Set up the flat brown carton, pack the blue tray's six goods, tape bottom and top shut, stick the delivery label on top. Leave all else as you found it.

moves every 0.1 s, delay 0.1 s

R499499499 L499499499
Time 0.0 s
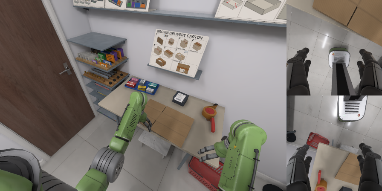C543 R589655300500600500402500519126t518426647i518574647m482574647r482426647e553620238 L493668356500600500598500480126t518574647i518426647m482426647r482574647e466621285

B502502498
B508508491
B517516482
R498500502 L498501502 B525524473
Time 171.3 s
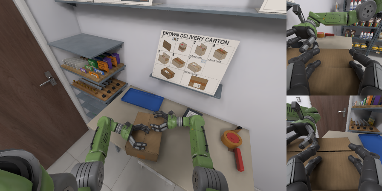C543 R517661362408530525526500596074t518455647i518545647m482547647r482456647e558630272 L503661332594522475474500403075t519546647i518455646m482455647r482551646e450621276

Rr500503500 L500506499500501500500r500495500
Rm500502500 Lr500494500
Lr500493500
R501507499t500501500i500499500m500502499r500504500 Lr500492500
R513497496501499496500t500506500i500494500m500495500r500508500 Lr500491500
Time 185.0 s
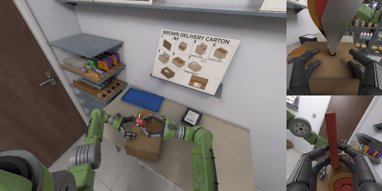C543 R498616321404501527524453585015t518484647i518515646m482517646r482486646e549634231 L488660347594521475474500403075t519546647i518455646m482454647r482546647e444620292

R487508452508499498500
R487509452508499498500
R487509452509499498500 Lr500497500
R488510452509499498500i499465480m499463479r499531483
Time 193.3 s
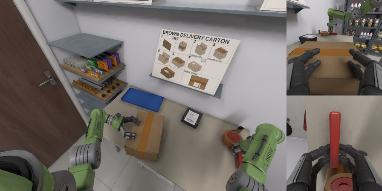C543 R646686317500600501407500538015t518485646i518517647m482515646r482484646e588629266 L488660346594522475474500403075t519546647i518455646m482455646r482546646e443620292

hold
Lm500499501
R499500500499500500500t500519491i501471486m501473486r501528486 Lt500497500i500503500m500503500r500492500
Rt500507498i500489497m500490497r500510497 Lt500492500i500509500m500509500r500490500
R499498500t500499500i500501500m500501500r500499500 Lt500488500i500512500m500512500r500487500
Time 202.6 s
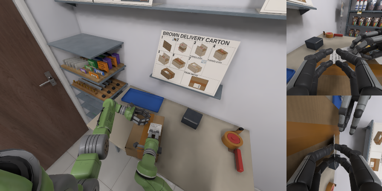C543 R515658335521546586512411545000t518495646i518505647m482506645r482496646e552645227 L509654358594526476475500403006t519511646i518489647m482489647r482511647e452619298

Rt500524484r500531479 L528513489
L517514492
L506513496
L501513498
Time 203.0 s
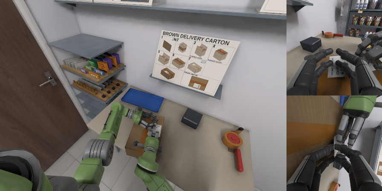C543 R514659335521553582513415551000t518496646i518505647m482506645r482496646e551645227 L518659355594526476475500403006t519511646i518489647m482489647r482511647e455622296

L500512499
hold
L499508497
Lm500499500
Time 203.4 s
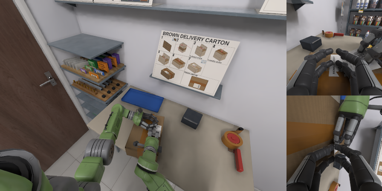C543 R515660335521553582513415551000t518496646i518505647m482506645r482496646e552645228 L519662356594525476476500403006t519511646i518489647m482490647r482511647e455622298

hold
Rt500505496i500483490m500488493r500511494 Lm500498500
Rt500489500i500506499m500506499r500491501
Rt500489499
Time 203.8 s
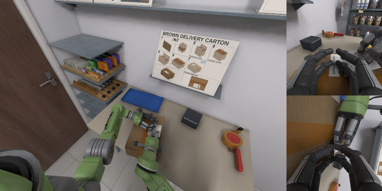C543 R514659335521553582513415551000t518494646i518505646m482506645r482494646e551645228 L518662356594525476476500403006t519511646i518489647m482490646r482511647e455622298

Rt500488499i500506499m500506499r500491501 Lm500498501
Rt500495499i500510501m500509501r500490502
Rt501504500i500511503m500511502r500493503
Rt501512500i500513503m500512502r500499502 Lm500497501r500501500
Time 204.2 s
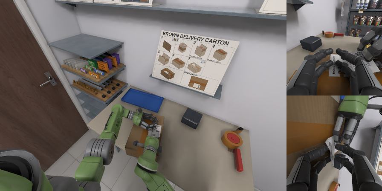C543 R515659335521553582513415551016t518481645i518513645m482514644r482484647e551645228 L518662356594525477476500403006t519511646i518489647m482490646r482511646e455622298

hold
hold
Ri500507500m500507501r500505499
Rr500507498 Lr500501501
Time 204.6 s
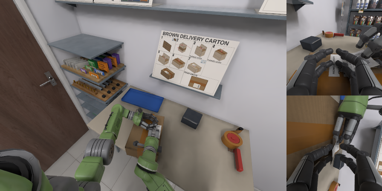C543 R514659335521553582513415551016t519491646i518524648m482524646r482486648e551645229 L519662356594525477476501403006t519511646i518489647m482490646r482511646e455622298

Rr500509497 Lm500497502
Rr500508497
hold
R500499499r500503498
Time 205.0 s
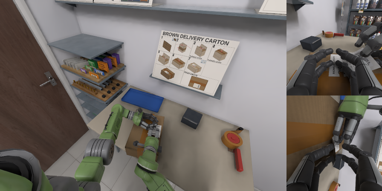C543 R514659335520553582513415551019t519493645i518529648m482529647r482492647e552645228 L518662356594525477476500403006t519511646i518489647m482490646r482511647e455622298

R499498498 Lm500496501
R499497497
R499497496
R499496495
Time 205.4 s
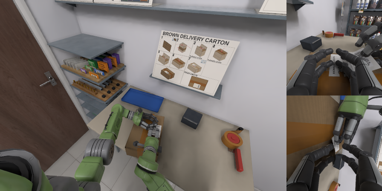C543 R514659335520553582513415551021t519492646i518529648m482529647r482491647e552645228 L518662356594525477476500403006t519511646i518489647m482490646r482511647e455622298

R499496494 Lm500495501
R498496494
R498495493 Lm500495502
R498494493
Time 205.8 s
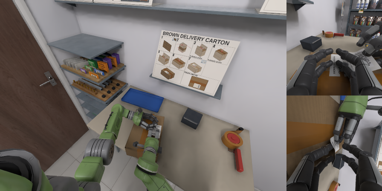C543 R514659334521553582513415551022t519490647i518529648m482529647r482491647e552645227 L518662356594525477476500403006t519511646i518489647m482489646r482512647e455622297

R498495493r500498500
R498495493r500497500 Lr500496499
R498495493r500496500 Lm500499500
R498495494r500499499 Lr500494499
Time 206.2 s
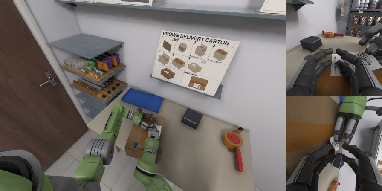C543 R514658332521553582513415551023t519489647i518529648m482529647r482488648e553645227 L518662356594525476476500403006t519511646i518489647m482486648r482515648e455622297

R498495494r500501499 Lm500501500
R497495495r500502500 Lr500493498
R497496496 Lm500502500r500492498
Lm500502499r500491497
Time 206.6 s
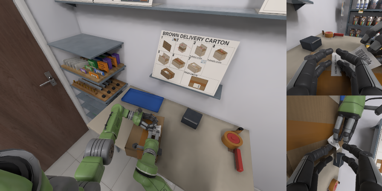C543 R514657331522553582513415551024t518489647i518529648m482529647r482488647e553645227 L518662356594525476476500403006t519511646i518489647m482486648r482515648e455622298

Lr500490497
Lm500503499r500489497
R500500500500500500500 L500500500500500500500m500503499r500489497
Lr500489497
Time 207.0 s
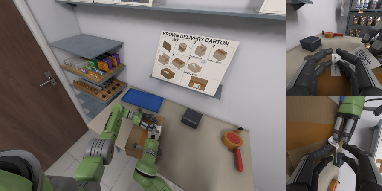C543 R514657331521553582513415551023t519490647i518529648m482529647r482489647e553645228 L518662356594525476476499403006t519511646i518489647m482488647r482514647e455622298

Lr500490497
Lr500496498
Lr500498499
Lr500500499
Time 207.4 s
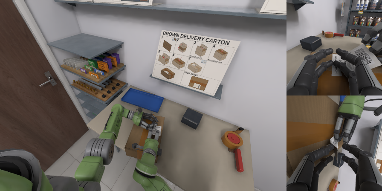C543 R514657331521553582513415551020t519493645i518529648m482529647r482489647e553645226 L518662356594525476476499403006t519511646i518489647m482490646r482505645e455622297

Lr500502500
Lr500503501
R500499498 Lr500504502
R500498497 Lm500499500r500504502
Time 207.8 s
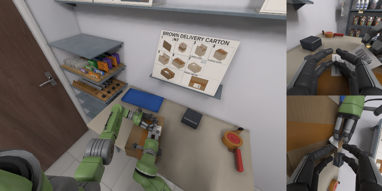C543 R514657331521553582513415551020t519493645i518529648m482529647r482489647e553645227 L518662356594525476476500403006t519511646i518489647m482490646r482506645e455622297

R499498496 Lr500504502
R499498496 Lr500505501
R499498496 Lr500505501
R499498496i500500499r500499500 Lm500499500r500505501
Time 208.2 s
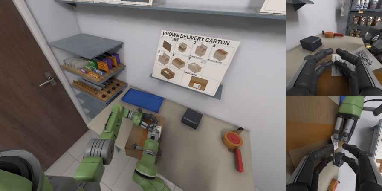C543 R514656330521553582513415551020t519493645i518529648m482529647r482489647e553645226 L518662356594525476476500403006t519511646i518489647m482489646r482509646e455622297

R499498496
R500498496
R500498497 Lr500503501
hold
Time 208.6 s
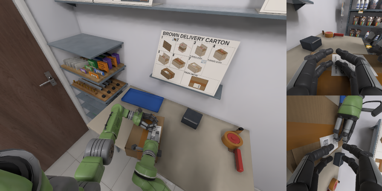C543 R513655328521553582513415551020t519493645i518529647m482529647r482488647e554644226 L518662356594525476476500403006t519511646i518489647m482489646r482511646e455622297

hold
Lm500499501
hold
Lr500503502
R500500499
hold
Lr500502501
hold
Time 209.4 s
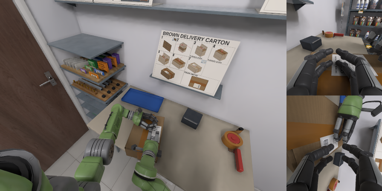C543 R513655328521553582513415551020t519493645i518529647m482529647r482488647e554644226 L518662356594525476476500403006t519511646i518489647m482489647r482512647e455622297

hold
R499493492 L500496496
R497487486 L499492491501500501500
R497488488 L496492479r500501500
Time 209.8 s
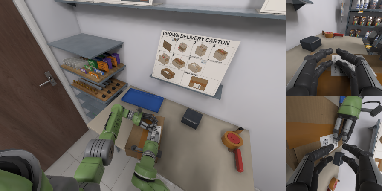C543 R512653326521553582513415551020t519493645i518529647m482529647r482488647e554644226 L518660354594526476476500403006t519511646i518489647m482489647r482513648e455622295

R499493493 L494497469r500498499
R498490488501500500500 L495503475
R495483480502500500500 L498506489m500500499
R493479476502500499500 L499508498
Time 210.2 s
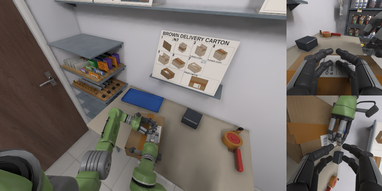C543 R511648321521552583513414550020t519493645i518529647m482529647r482488647e555643226 L516661346594526477476500403006t519511646i518489647m482489647r482511647e454625287

R494480477502500499500 L500509499
R496488485 L500507499
R499495494 Lm500500501
L500507498r500498499
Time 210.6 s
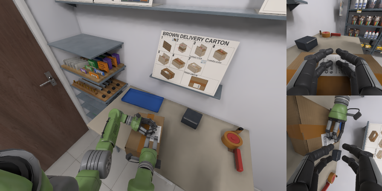C543 R509643315521550584512413548020t519493645i518529647m482529647r482488647e557643227 L516662347594525477476501403006t519511646i518489647m482489646r482512647e454625288

L500506498
L499499497r500498499
R500500501 L498493493r500497499
L496492481r500498500
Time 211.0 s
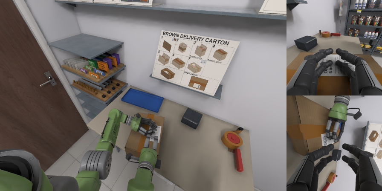C543 R509643315521550584512413549020t519493645i518529647m482529647r482488647e556643226 L515661345594526477476500403006t519511646i518489647m482489647r482511646e453625285

L494495470r500500501
L495505474
R503498496 L497511487r500501500
R520495493 L499511497
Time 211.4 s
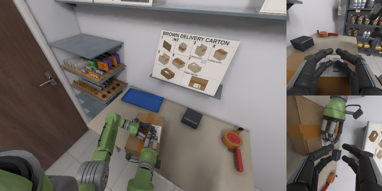C543 R510642315521550584512413548020t519493645i518529647m482529647r482488647e557643227 L514662337594526477476501403006t519511646i518489647m482489647r482511647e453627277

R539491489
R549489485
R551489484 Lm500499500
R550488484
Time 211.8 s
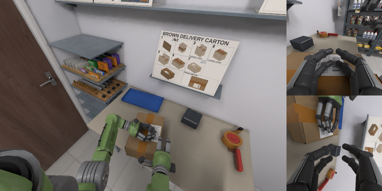C543 R527638309521550584512414549020t519493645i518529647m482529647r482488647e571638215 L513662338594525477476501403006t519511646i518489647m482490647r482512647e453627278

R546488486 L500507498
R529493491 Lm500498500
R511497497 Lr500498500
hold
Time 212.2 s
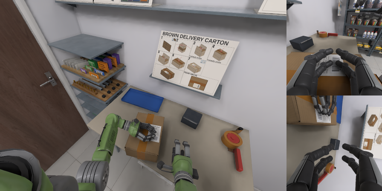C543 R540635305521550584512413548020t519493645i518529647m482529647r482488647e579633204 L513662338594525477476501403006t519511646i518489647m482489646r482511646e453627278

hold
hold
hold
R500501502 Lm500499501
R500502504
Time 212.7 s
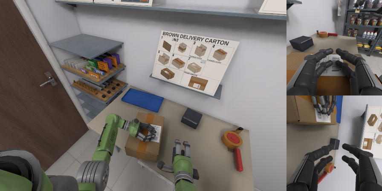C543 R540635305521550584512413548020t519493645i518529647m482529647r482488647e579633204 L514662337594525477476501403006t519511646i518489647m482489646r482511646e453627278

Lr500499501
hold
hold
hold
R502499501t499487501i500491499m500491499r500492499 L490491503501500502500t500504500i500496499m500495500r500504500
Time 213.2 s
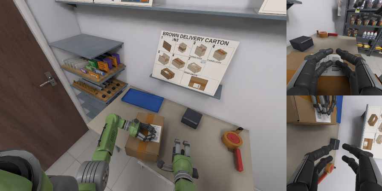C543 R540635305522550584512413548020t519493645i518529647m482529647r482488647e578633204 L514662337594525477476501403006t519511646i518489647m482489647r482511647e453627278

R504497500t499482501i500497499m500497499r500486499 L478477507503500503500t500509500i500490500m500488500r500511500
R505495499t500479501i500504500m500504500r500482500 L467469513505500503500t500514500i500485500m500484500r500517500
R506495497t500481500i500513500m500513500r500481500 L460474513506500504500t500517500i500482500m500483500r500518500
R507495496t500482500i500517500m500517500r500481500 L456478514506500504500t500517500i500482500m500483500r500518500
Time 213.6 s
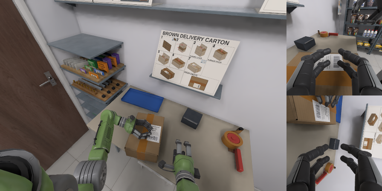C543 R542634304521550584512413549039t519473647i518528647m482528646r482473647e578632200 L503653340593530478476504403028t519523646i518479647m482476647r482522647e449622278

R507494496t500482500i500518500m500518500r500481500 L456481514506500504500t500517500i500481500m500483500r500518500
R507494497t500482500i500518500m500518500r500481500 L456482514507500504500t500517500i500481500m500483500r500518500
R508495498t500483500i500519500m500518500r500481500 L456482515507500504500t500518500i500481500m500482500r500518500
R508495498t500483500i500519500m500518500r500482500 L456481515507500504500t500518500i500481499m500482499r500518499
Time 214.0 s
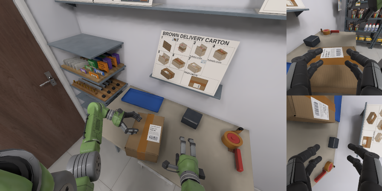C543 R545632304521550584512413549083t518449647i518549647m482549647r482451647e578630197 L485646347591537482476512404073t519545647i518456647m482456647r482544647e444615284

R507495497t500485500i500518500m500519500r500482500 L459483514506500504500t500517500i500482499m500481499r500519499
Rt500486500i500516500m500516500r500484500 L474489508504500503500t500517500i500482500m500482500r500519500
Rt500491500r500490499 L490495502t500515499i500482498m500482498r500519498
R501500499t500495500 Lt500516496i500482495m500483495r500517495
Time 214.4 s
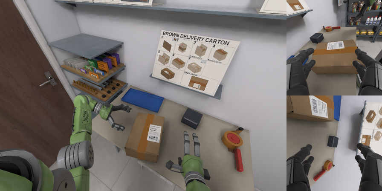C543 R547630303521550584512413549126t518430647i518572647m482572647r482428647e577629194 L472641352590541485476517404119t519568647i518432647m482432647r482568647e440610288

Rt500498500m500501500 Lt500516492i500483491m500483491r500517491
Lt500518489i500482489m500482489r500518489
Lt500518487i500481488m500480488r500519488
Lt500516488i500483489m500483489r500516489
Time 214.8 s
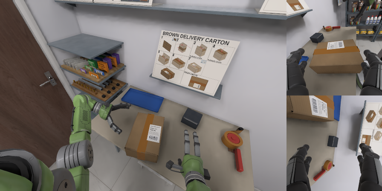C543 R547630303521550584512413549126t519426647i518574647m482574647r482426646e577629194 L472641352590542485476517405126t519589637i518411637m482412637r482589637e439609288

R499499498
R500499497
R500499497
Lm500499499
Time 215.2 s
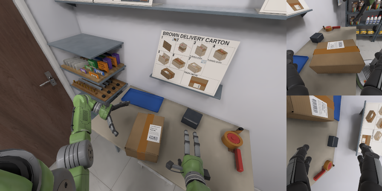C543 R547630303521550584512413549126t519426647i518574647m482574647r482426646e578629194 L472641352590542485476517405126t519601627i518398629m482399629r482600630e440610288

hold
hold
hold
hold
